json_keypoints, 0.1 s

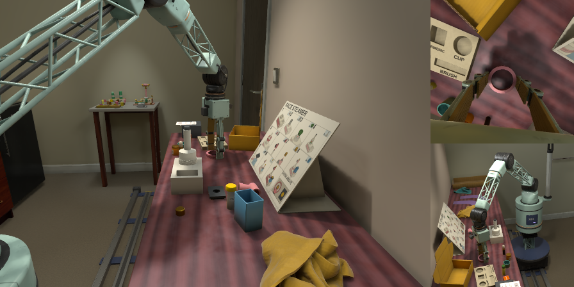R 790 -537 26, 0 0 -100, -94 -34 0, 80. Base. Camera -388 -441 423, 95 -8 -29, -8 -100 0
{"arm": {"points": [789.7, -536.8, 146.1, 836.8, -519.5, 26.2, 742.6, -554.1, 26.1]}, "base": [0.0, 0.0, 0.000]}

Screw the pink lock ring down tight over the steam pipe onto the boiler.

{"arm": {"points": [789.3, -536.4, 151.6, 832.0, -520.8, 31.7, 746.8, -552.1, 31.6]}}
